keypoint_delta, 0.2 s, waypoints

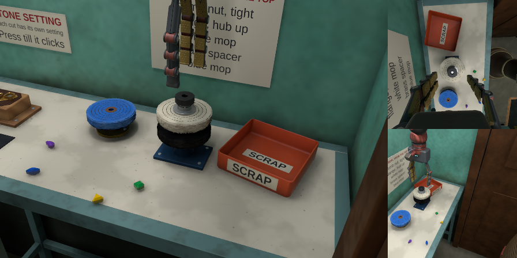R -9 239 549, 0 100 0, -33 0 -95, 80. Camera 424, 2 55 83, 100 -3 0

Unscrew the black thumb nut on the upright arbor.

R500503499502499500498500502
